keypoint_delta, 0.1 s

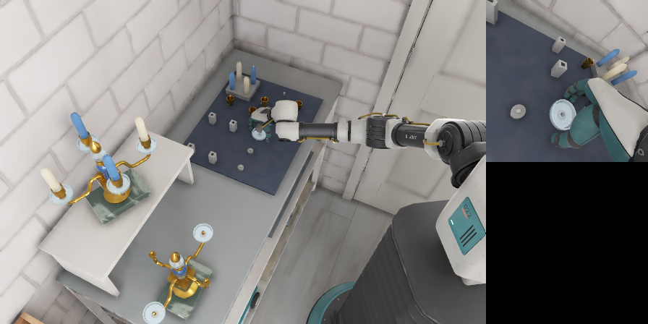R 53 1240 1011, -1 100 0, -65 -1 76, 72, tips 15 3 124, 24 90 126, 6 90 125, -10 40 66, -22 39 60. Base. Camera 1272, -1 82 58, 100 1 0

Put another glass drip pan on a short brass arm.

R500501500502500497496500504t500499500i500500499m500501500r500499500l500500500 B500500500
